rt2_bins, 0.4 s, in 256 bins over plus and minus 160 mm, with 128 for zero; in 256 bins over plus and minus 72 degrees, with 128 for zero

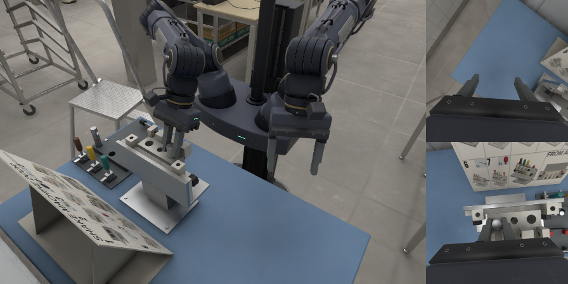R 564 77 206, 34 0 -94, 0 -100 0, 21. L 496 368 267, 29 17 -94, 50 -86 0, 80. Base. Camera 942 491 710, -60 -45 -66, -60 80 0

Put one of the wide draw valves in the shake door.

0 128 128 128 128 128 128 171 128 128 128 128 128 128 70 128 128 128
